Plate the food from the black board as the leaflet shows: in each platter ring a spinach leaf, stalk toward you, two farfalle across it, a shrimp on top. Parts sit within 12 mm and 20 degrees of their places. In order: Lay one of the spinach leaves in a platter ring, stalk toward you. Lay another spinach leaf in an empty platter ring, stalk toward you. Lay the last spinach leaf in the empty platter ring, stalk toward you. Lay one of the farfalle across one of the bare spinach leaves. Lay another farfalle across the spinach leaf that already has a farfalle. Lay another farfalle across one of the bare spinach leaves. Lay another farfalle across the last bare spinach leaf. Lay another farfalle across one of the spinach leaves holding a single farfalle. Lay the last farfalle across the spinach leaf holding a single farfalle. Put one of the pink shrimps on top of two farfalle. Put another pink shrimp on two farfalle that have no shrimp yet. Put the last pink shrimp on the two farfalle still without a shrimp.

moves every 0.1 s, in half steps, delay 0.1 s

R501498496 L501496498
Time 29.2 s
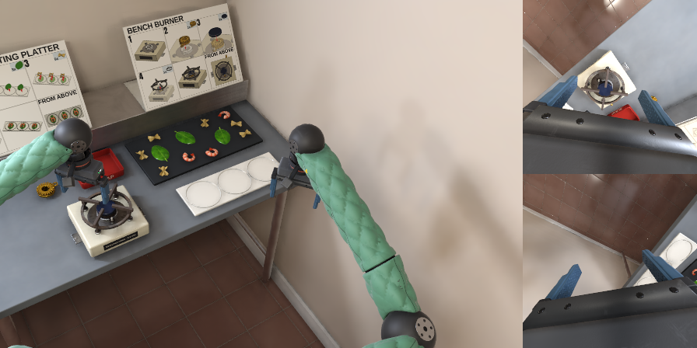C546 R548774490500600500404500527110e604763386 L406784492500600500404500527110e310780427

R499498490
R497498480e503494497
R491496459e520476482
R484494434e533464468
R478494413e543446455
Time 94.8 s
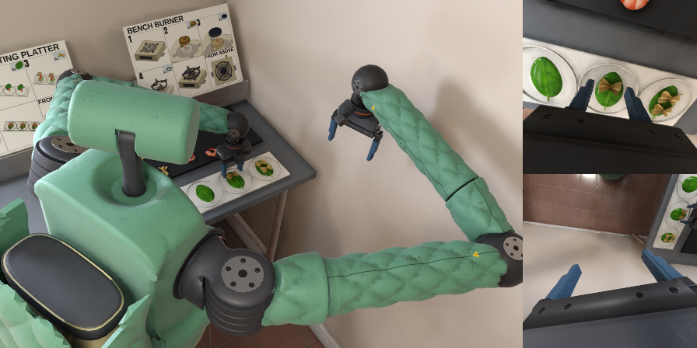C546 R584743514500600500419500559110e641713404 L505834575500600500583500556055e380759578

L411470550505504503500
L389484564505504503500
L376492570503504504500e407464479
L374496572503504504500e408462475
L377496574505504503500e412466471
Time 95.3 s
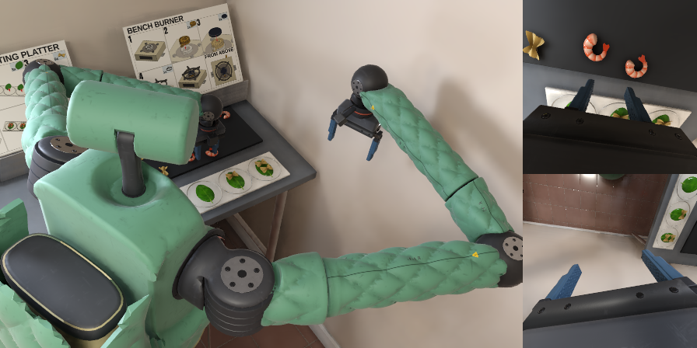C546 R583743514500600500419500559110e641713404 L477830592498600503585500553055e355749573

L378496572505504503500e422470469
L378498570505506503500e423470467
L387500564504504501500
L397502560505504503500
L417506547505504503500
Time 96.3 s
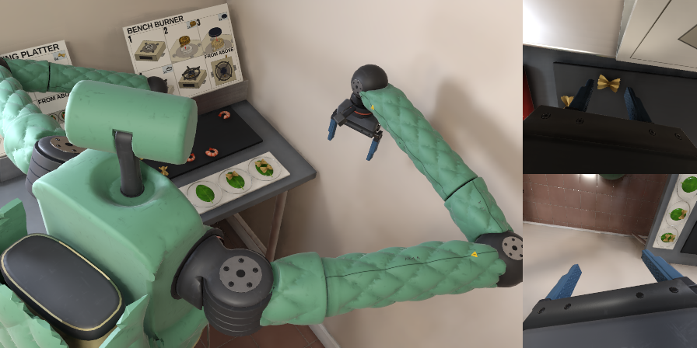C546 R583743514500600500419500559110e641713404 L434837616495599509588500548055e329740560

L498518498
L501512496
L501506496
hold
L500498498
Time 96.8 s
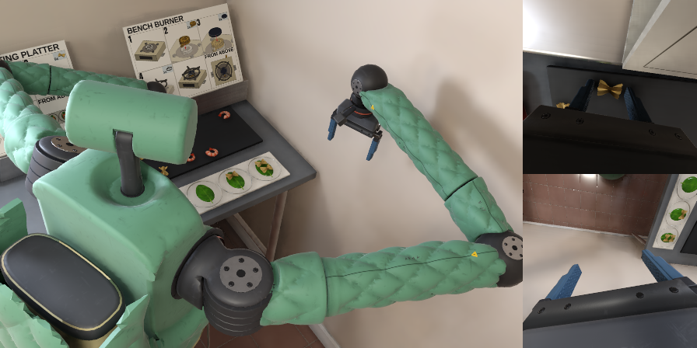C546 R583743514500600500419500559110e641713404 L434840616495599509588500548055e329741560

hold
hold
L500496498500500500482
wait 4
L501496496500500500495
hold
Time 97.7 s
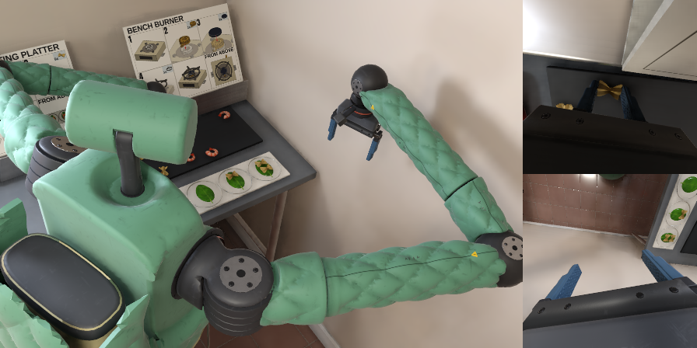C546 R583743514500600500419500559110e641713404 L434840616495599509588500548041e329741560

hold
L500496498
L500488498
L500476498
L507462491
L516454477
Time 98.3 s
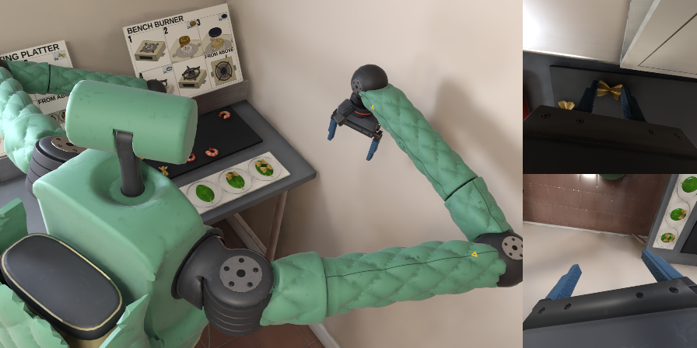C546 R583743514500600500419500559110e641713404 L435837616495599509588500548041e329740559

L534454451500498500500e518496513
L556466425500496500500e525504518
L571480407500496500500e541516525
L578492397500496502500
L579496395500496500500
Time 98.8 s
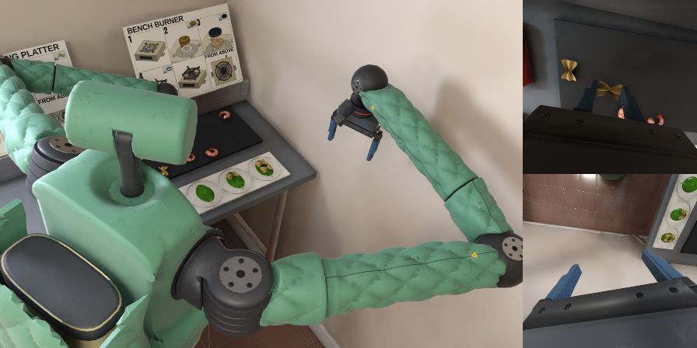C546 R583743514500600500419500559110e641713404 L449830597495599510586500550041e334741563

L581498391500496500500
L577496395498496500500
L576496398498496500500e577536533
L572500402e578536531
L566504413500498500500e576536528
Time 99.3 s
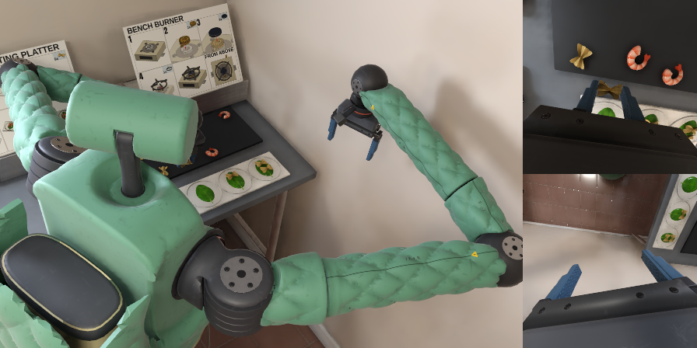C546 R583743514500600500419500559110e641713404 L470830571494599509585500553041e350749570

L553510428500496500500
L542514440
L529512456
L520506472
L511502484
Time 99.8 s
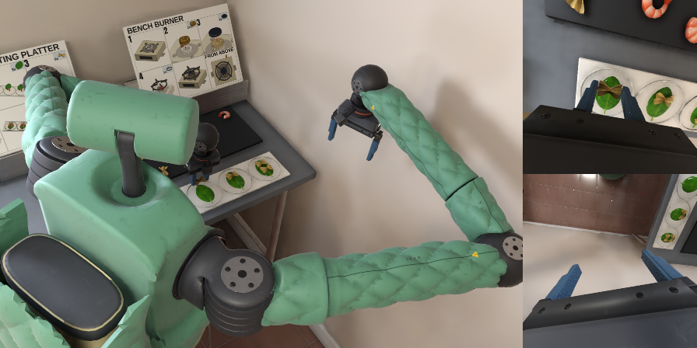C546 R583743514500600500419500559110e641713404 L481833558494599509584500555041e361756573

hold
hold
L500498498
hold
L500508498
L500524498
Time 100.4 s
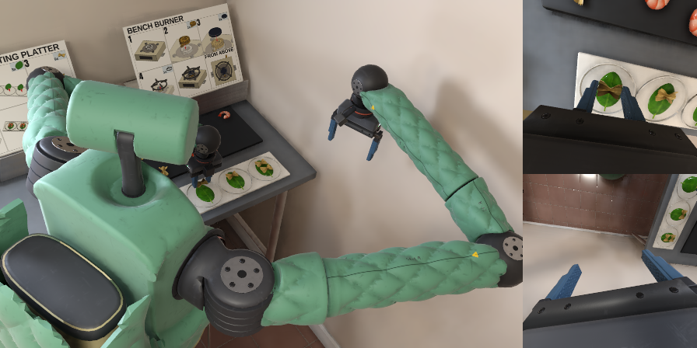C546 R583743514500600500419500559110e641713404 L481834557494599509584500555041e362757574

L500530498
L500522500
L500510500
hold
hold
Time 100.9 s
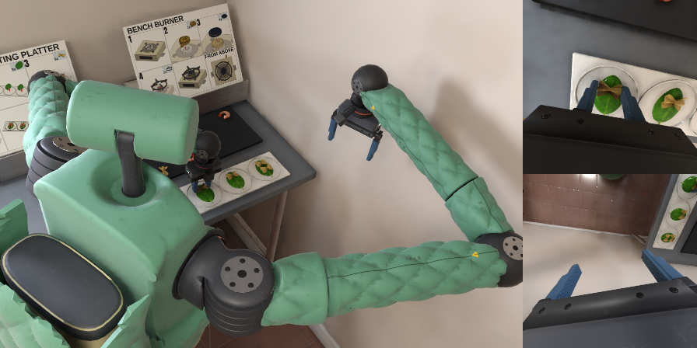C546 R583743514500600500419500559110e641713404 L481840557494599509584500555041e363759573

hold
L500496498500498500514
hold
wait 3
L500496498
L500490498
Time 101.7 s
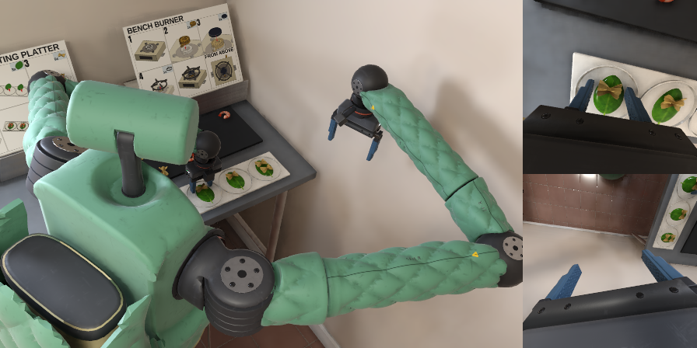C546 R583743514500600500419500559110e641713404 L481839557494599509583500555055e363759573

L500478498
L490466504500494500500
L476458512500482498500
L450462529498460498500
L421472550497434496500e425462478
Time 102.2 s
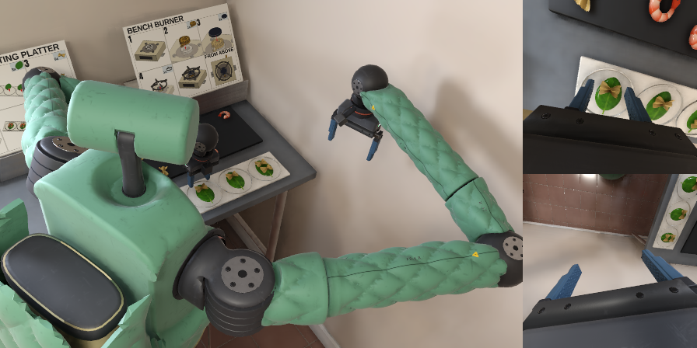C546 R583743514500600500419500559110e641713404 L476832560494600507574500567055e356755572

L398482566497416496500
L391492572497410494500
L387496574497406494500
L389498574499406494500
L400498568501414494500
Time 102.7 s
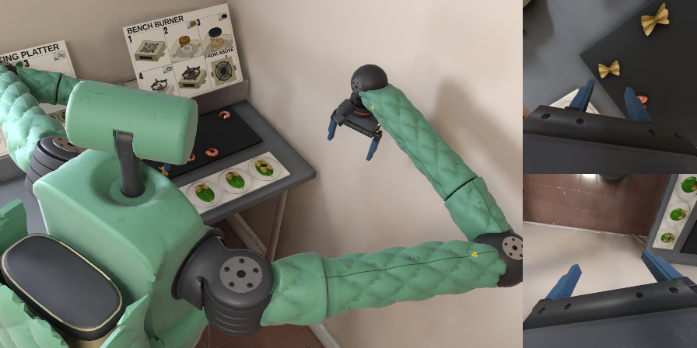C546 R583743514500600500419500559110e641713404 L448830579496600500502500600055e329743559

L411500560501424496500
L426502551501436496500
L442504538502448498500
L456502528502462498500
L472500517502476500500
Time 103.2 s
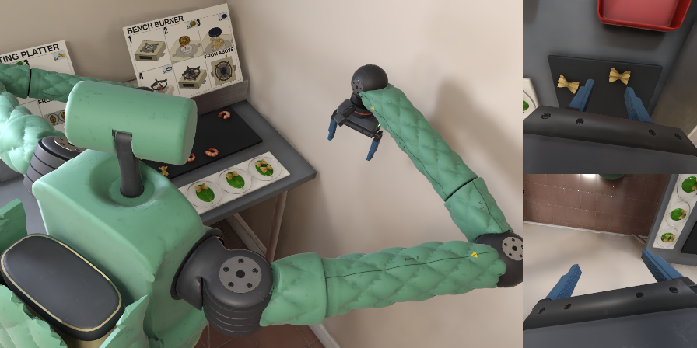C546 R583743514500600500419500559110e641713404 L429831592500600500449500586055e317735550

L483498509502488500500
L494498501500496500500
hold
L502496498
L502496498
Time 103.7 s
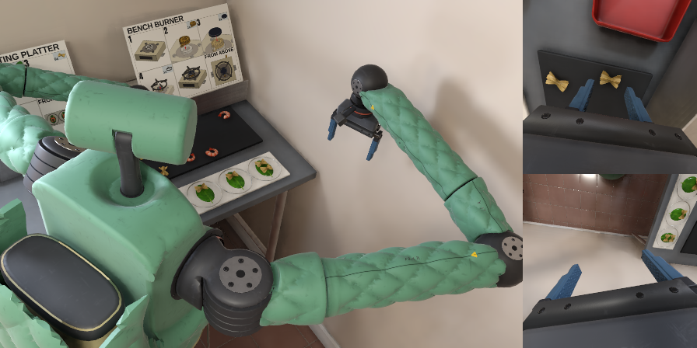C546 R583743514500600500419500559110e641713404 L427832593500600500445500583055e316735549

hold
hold
L501496496
hold
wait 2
L499514496500502500500
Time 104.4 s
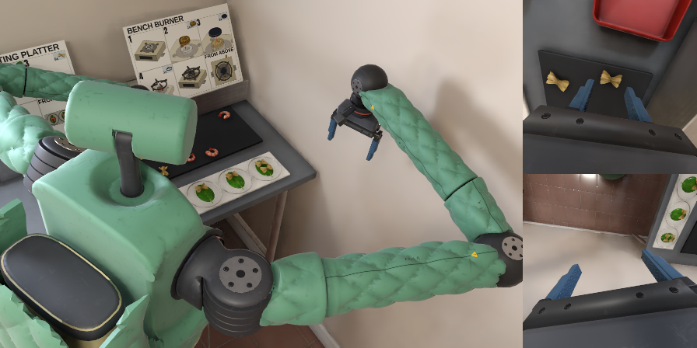C546 R583743514500600500419500559110e641713404 L427832593500600500445500583055e316735549

L499532496500506500500
L499538496
L498532498502504500500
L498520498e516510511
L500508498
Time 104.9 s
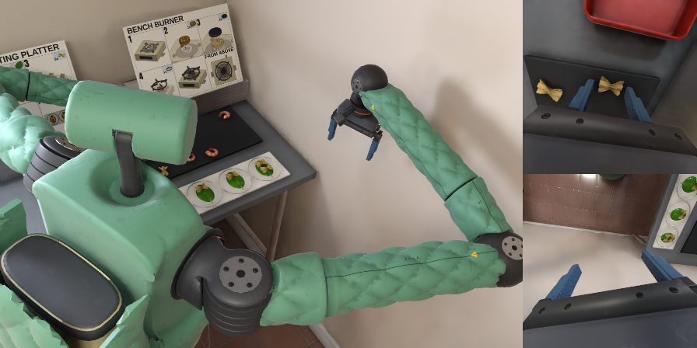C546 R583743514500600500419500559110e641713404 L427840593500600500448500585055e317737550

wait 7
L500496498
hold
hold
hold
L500496498500500500482
hold
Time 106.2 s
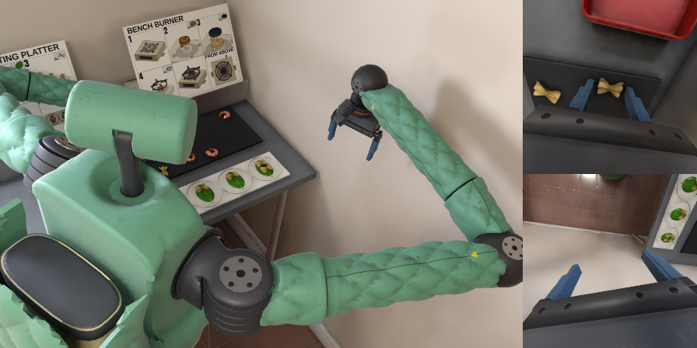C546 R583743514500600500419500559110e641713404 L427840593500600500448500585055e317737550

hold
hold
hold
L501496496500500500495
hold
hold
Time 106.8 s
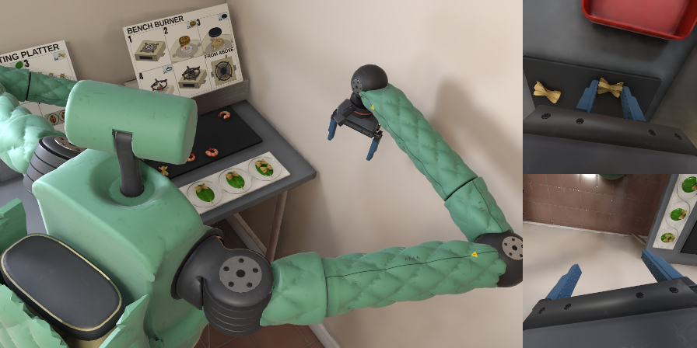C546 R583743514500600500419500559110e641713404 L427840593500600500448500585041e317737550

L500498498
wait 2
L500482498
L501468496500502500500
L514454487500510500500
L532452474500522500500
L559460453500542500500
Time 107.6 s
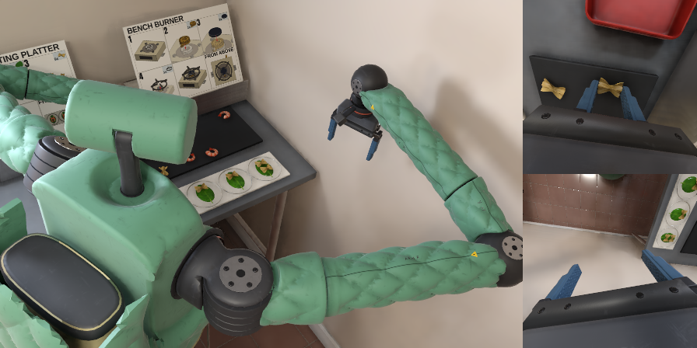C546 R583743514500600500419500559110e641713404 L429834592500600500452500588041e317735550

L582474435500560502500
L597488426500570502500
L604494421500576500500e578544551
L602498421500576500500
L602496422500576500500
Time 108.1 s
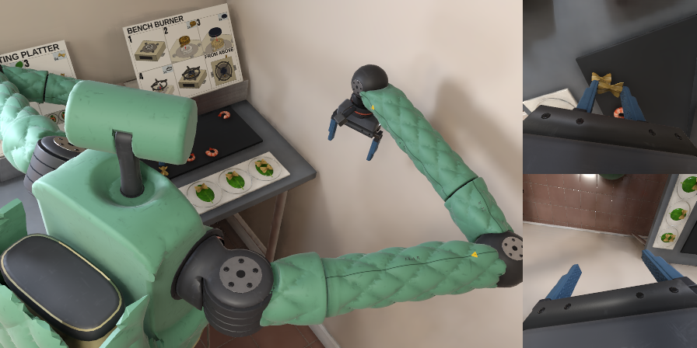C546 R583743514500600500419500559110e641713404 L452830575500600500509500600041e333745561

L598498422500572500500
L596498423500572498500e603542545
L586502432500564498500
L575504440500556500500
L561510451500544500500
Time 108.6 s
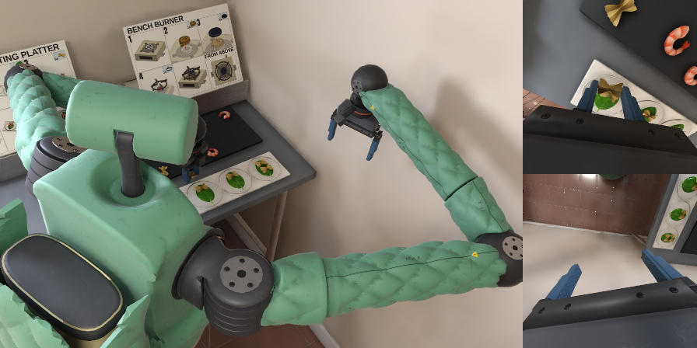C546 R583743514500600500419500559110e641713404 L477831557500600500566500575041e355755571

L548512461500534500500
L532510474500524500500
L517506483500514500500
L507500491500506498500
L501498496
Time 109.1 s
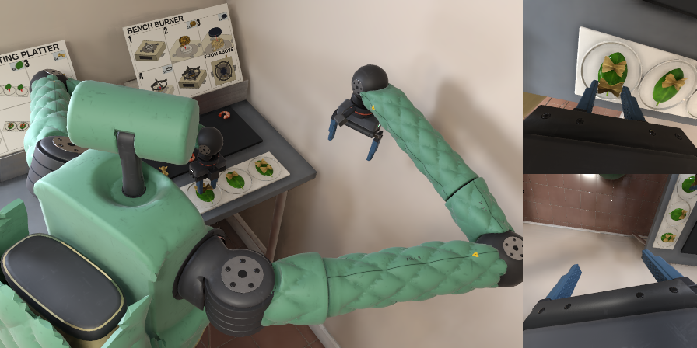C546 R583743514500600500419500559110e641713404 L487834549500600500583500556041e364759574

L500498500500500500500
hold
L500500498
L500514498
L500528498
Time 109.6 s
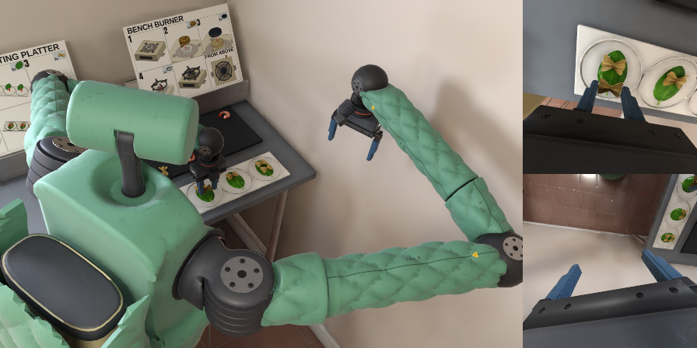C546 R583743514500600500419500559110e641713404 L487834549500600500583500556041e365760574

L500528498
L500518498
hold
hold
hold
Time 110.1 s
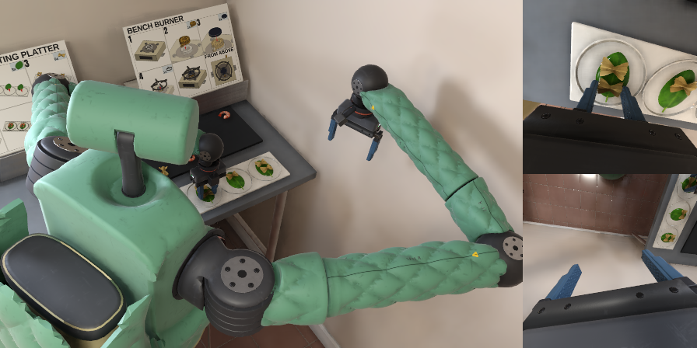C546 R583743514500600500419500559110e641713404 L487840549500600500583500556041e365762573

L500498498500502500514
hold
L500496498
hold
hold
hold
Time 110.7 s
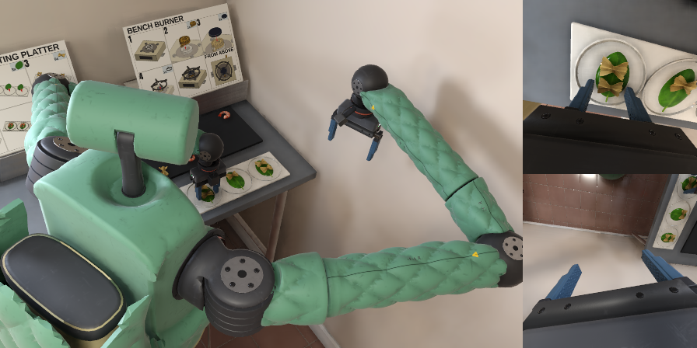C546 R583743514500600500419500559110e641713404 L487839549500600500583500555055e365762573

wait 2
L498490498
L498480498
L492468501500492500500
L480458512500480500500
L454458528502460500500
L427470547500436500500e428462482
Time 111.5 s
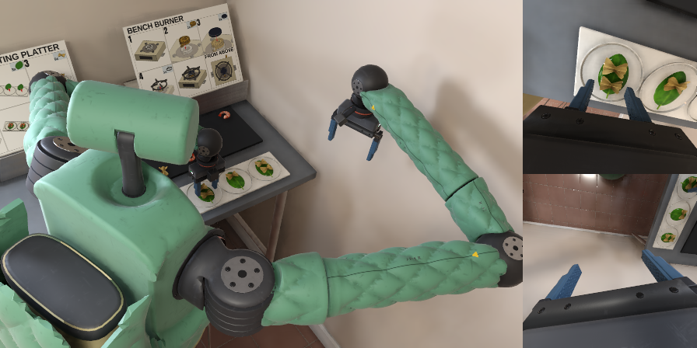C546 R583743514500600500419500559110e641713404 L484833552500600500577500564055e359757572

L409484558500418500500
L400492566500410500500
L405498561500416500500
L416502557500424500500
L431510546500436502500
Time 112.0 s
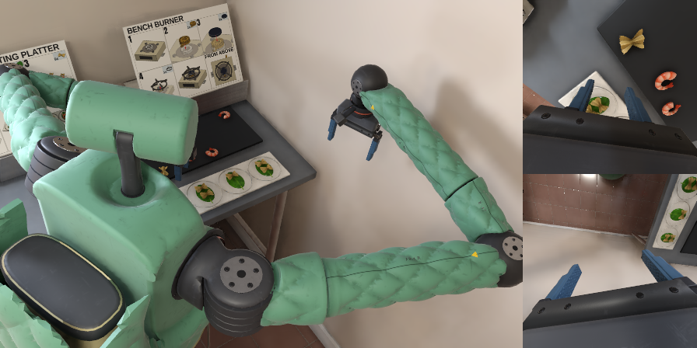C546 R583743514500600500419500559110e641713404 L460830567500600500515500599055e335747562

L447514536500450500500
L461520523500464500500
L476524514500478500500
L487526506500488502500
L494526501
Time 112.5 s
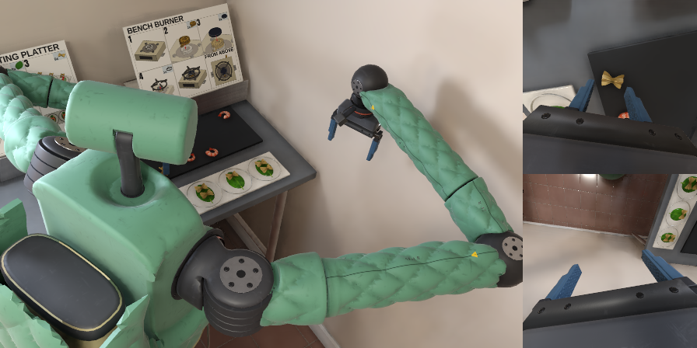C546 R583743514500600500419500559110e641713404 L449836575500600499479501598055e328746558

L500520498502500500500
L500514498
L499506496
hold
hold
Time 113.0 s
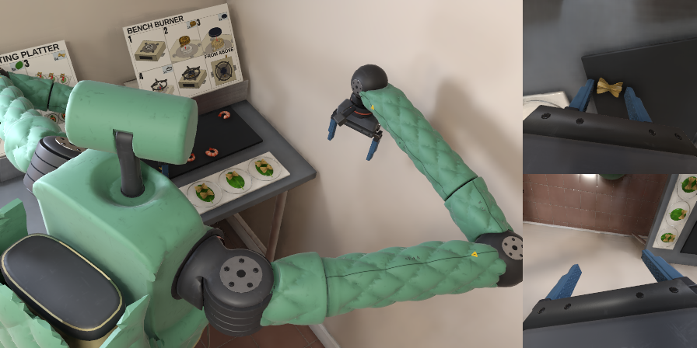C546 R583743514500600500419500559110e641713404 L448840575500600500478500598055e329747558

hold
L500498498500500500482
hold
hold
hold
hold
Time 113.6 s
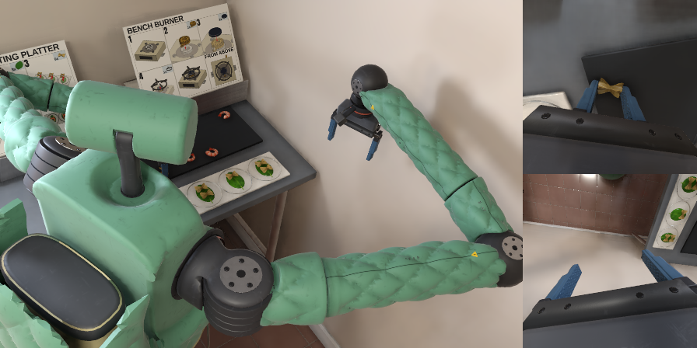C546 R583743514500600500419500559110e641713404 L448841575500600500478500598041e329747558

L502496498
L502496498500500500495
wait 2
L500482498
L502468498500502500500
L517456495500510500500
L541452491500522500500e539504526
